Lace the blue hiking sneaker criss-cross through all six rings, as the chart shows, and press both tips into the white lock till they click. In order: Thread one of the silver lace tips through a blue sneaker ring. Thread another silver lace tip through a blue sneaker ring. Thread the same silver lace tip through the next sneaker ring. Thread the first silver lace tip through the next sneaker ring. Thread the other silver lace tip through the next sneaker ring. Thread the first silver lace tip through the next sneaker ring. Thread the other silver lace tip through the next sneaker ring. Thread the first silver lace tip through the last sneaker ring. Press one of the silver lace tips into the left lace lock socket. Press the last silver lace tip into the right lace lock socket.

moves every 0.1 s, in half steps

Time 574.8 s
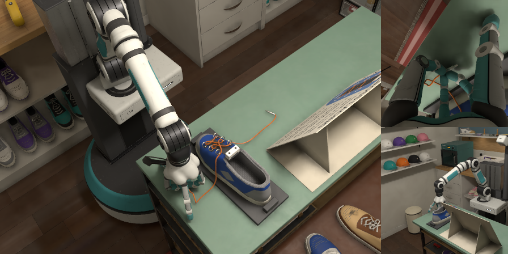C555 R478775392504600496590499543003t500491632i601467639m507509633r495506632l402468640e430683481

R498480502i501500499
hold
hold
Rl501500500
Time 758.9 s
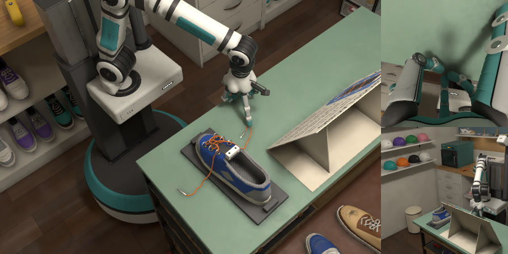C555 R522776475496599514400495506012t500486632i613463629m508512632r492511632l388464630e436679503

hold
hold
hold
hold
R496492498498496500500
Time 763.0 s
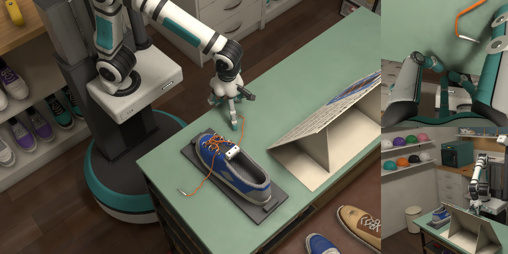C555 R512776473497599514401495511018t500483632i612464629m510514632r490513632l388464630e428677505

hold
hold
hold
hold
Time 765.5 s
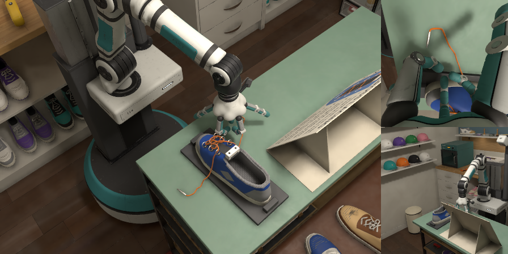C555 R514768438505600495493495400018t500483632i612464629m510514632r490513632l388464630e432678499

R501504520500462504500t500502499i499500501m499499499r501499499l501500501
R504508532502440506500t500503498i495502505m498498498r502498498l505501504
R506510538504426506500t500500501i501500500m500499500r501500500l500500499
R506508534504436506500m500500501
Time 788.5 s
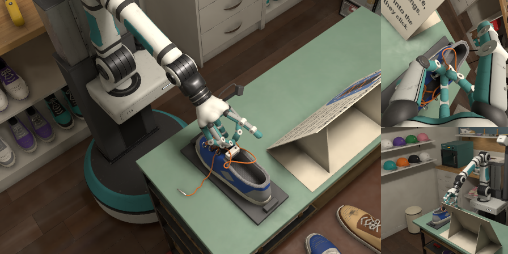C555 R515746408554566448428504431003t500491633i593470643m506506633r494508635l398467639e414676512

R496506504504494504500
R496508504504496508500
R498508504505500512500
R498506502505504514500
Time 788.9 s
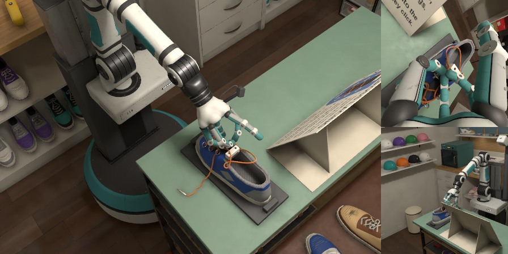C555 R515748409550572451429501430003t500491633i593470643m506506633r494508635l398467639e415676511

R498504502503506516500
R498504502501506518500
R500504502501508520500
R500502500499508520500
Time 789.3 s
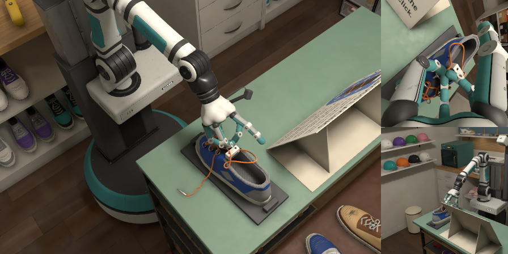C555 R514749410538578450426493433003t500491633i593470643m506506633r494508635l398467639e418676508

R500502500499508518500t500504497i502499499m497498497r503496496l499500499
R500502502499508516500i503499498l498500498
R500500502497508516500i504498497
R500500502495508516500i504499498l496499497
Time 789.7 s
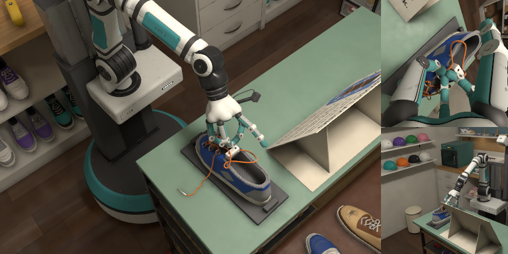C555 R514750410523581446424480438003t500492633i596469641m507506633r494508634l400468640e422676506

R500498502495508516500r503495496
R500498502497506512500t500504497i501500500m496498497l496498497
R498500500498504506500i498501501m496497497r504495496l498499498
Ri498500501m497498498r503495497
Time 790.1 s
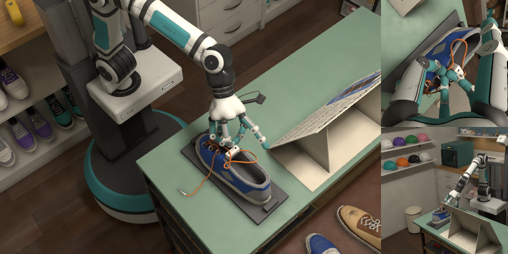C555 R514750410514581444423473442003t500492633i597469641m507506633r494508634l398467639e425677504

R498498502500500502500i499500500l498499498
Ri501499499
Ri502499499l495498496
Rr503495496
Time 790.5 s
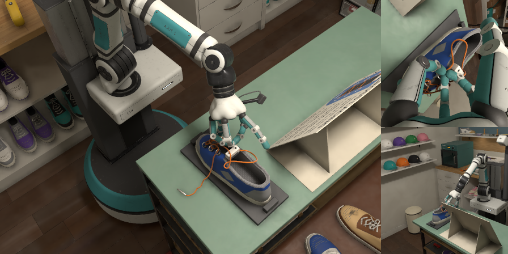C555 R515750410514581444423472442003t500492633i598468640m507506634r494509635l400467640e425677504

hold
hold
R498498500498502502500
R498498500498504506500
R498500500498506508500
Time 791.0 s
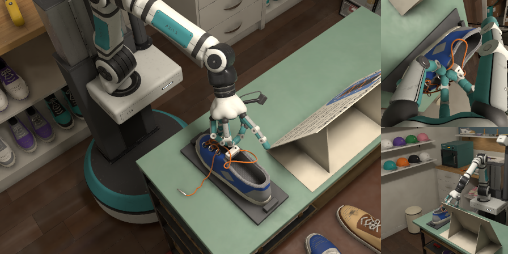C555 R515750410511581443423470443003t500492633i599468640m507506634r494509635l399467639e426677503

R498498500498506508500
Rm496498497l496499497
R498498500498500502500
Rt500501498i503499498m498499497r502497496l493498495
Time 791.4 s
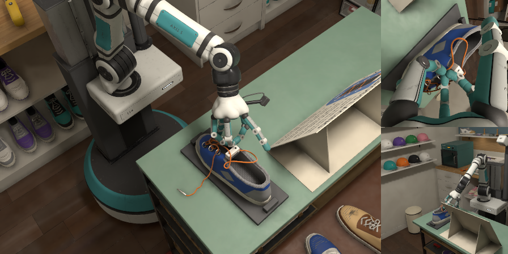C555 R514750410506581442423467445003t500492633i599468640m507507634r494509635l398467639e428677502

R496500500t500497499i510497493m500503498r499500497l493498494
Rt500494499i512496491m501505499r498503498l496499496
Rt500494500i510497492m501505500l494498494
Ri506498495r498502500l494498495
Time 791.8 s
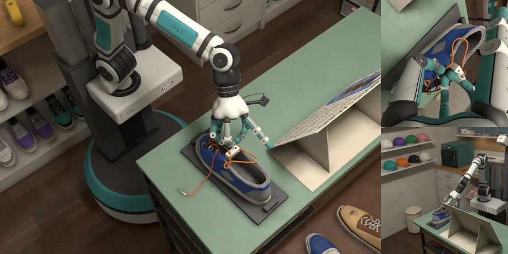C555 R514750409506581442423466445010t500487632i610464632m508510632r493511633l392465633e428677502

hold
hold
R496500498
R496502496t500501500
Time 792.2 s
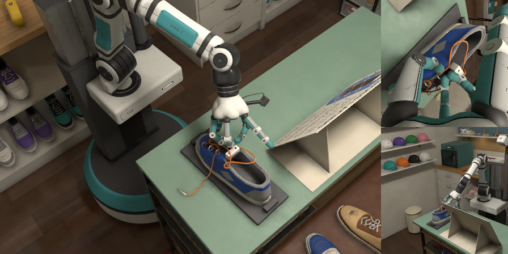C555 R514750409506581442423466445013t500485632i611464631m508512633r493512633l387463629e428677502

R496502496r498500500
hold
Rm501500501
hold
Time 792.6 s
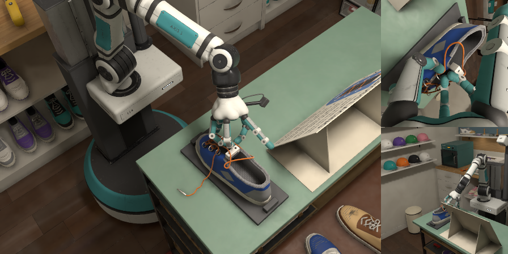C555 R514750409506581441423466445012t500486632i611464631m507511632r492511632l387463629e428677502

Rm502500501
hold
hold
R496498500
R496494502r498501501
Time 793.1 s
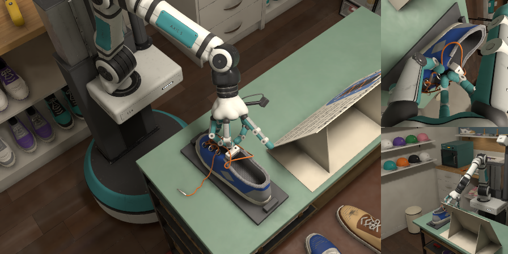C555 R514750409506581441423466445012t500486632i611464631m508511632r492511632l387463629e428677502

R494488504504498498500m502501501
R492486506508494496500m500501501
R488486509512488491500m499500500
R486490509515484489500m499500500r501500500
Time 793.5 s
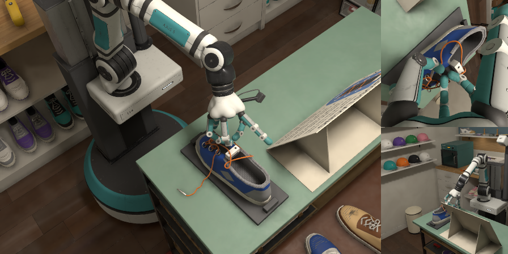C555 R513748411513584448426474438013t500486632i611464631m509512633r490512633l387463629e425677504

R486490507519482487500
R484492507521480485500r501499500
R484492507521478485500
R486492507519480487500
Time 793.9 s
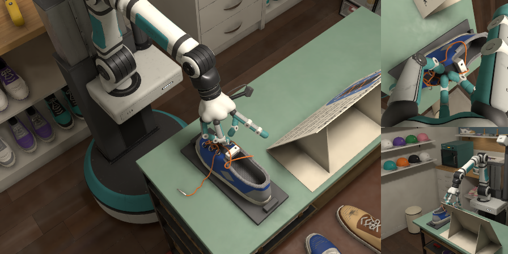C555 R511747413529589465435492425013t500486632i611464631m508512633r491512633l387463629e421676506

R490494505513486489500
R492496502510492491500
hold
hold
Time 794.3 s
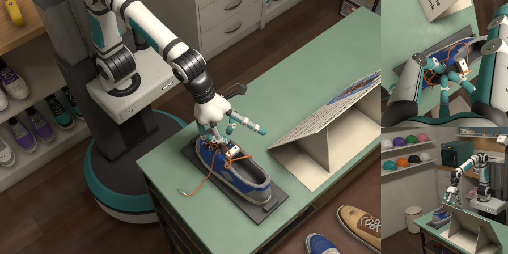C555 R510746414535589471438499421012t500486632i611464631m508512633r491511633l387463629e420676506

hold
R494492504496490506500
R488484507493476516500
R480476509485456527500
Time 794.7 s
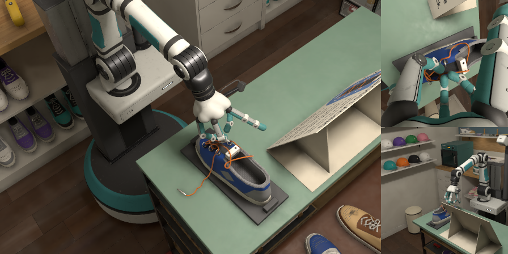C555 R508744415531591472450491414012t500486632i611464631m508512633r491511633l387463629e419676506

R477474511480436535500
R480478509480424535500
R486486503482416533500
R488492501482410531500
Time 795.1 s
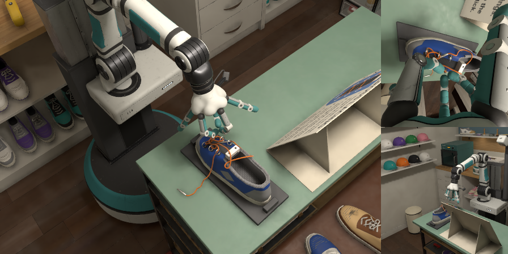C555 R505741416523594474512471405012t500486632i611464631m508512633r491511633l387463629e420676506

R488494501481408529500
R490496501481408527500
R494496500481408527500
R498500500481408525500
